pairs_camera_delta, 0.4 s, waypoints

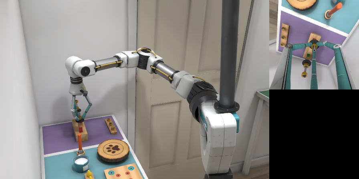R -289 146 1393, -1 90 43, -99 6 -16, 18, tips 0 -15 198, 13 8 199, -14 8 198. Base. Camera 1664, 2 -91 -42

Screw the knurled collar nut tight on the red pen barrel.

position x=-1 y=+0 z=+0 rotation rx=-0.9 ry=+54.1 rz=+25.1 grip=-15 thumb thumb_x=+0 thumb_y=+16 thumb_z=-6 index index_x=-24 index_y=-14 index_z=-11 middle middle_x=+23 middle_y=-11 middle_z=-10 | base forward=+0 left=+0 turn_left=+0.0
